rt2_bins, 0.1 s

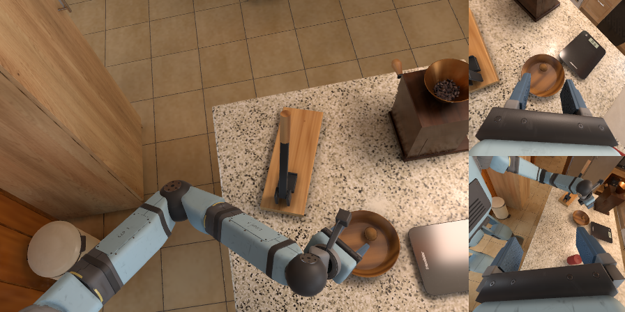R 448 -67 434, -13 87 -47, 87 33 36, 94. L 675 401 210, 61 42 -67, 60 -80 5, 54. Camera 543 199 1149, -8 43 -90, 98 -12 -15

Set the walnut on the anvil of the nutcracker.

0 128 128 128 128 128 128 0 138 132 112 128 133 134 109
